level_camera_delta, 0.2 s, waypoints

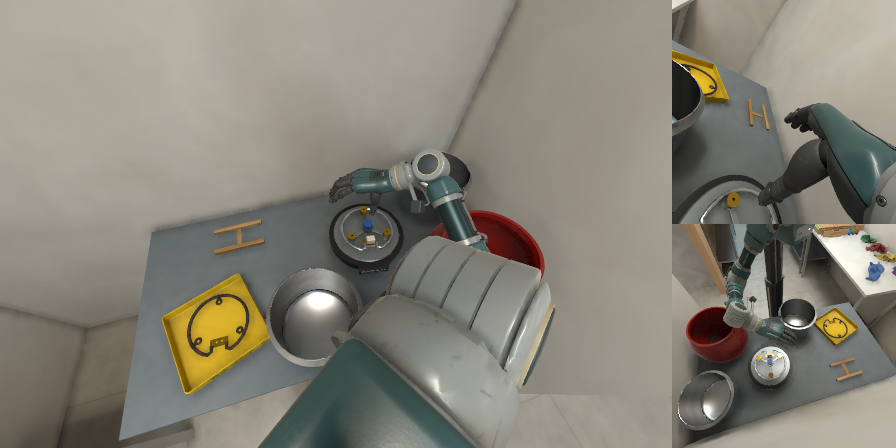R 45 532 419, -33 94 6, -93 -34 15, 96, tips 15 -12 123, 21 106 124, 4 106 125, -13 107 122, -28 104 102. Base. Head -48 56. Camera 817, 0 83 56, 100 0 0

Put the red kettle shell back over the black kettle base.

R500500500500500500500t500500500i500500500m500500500r500500500l500499501 B497497446
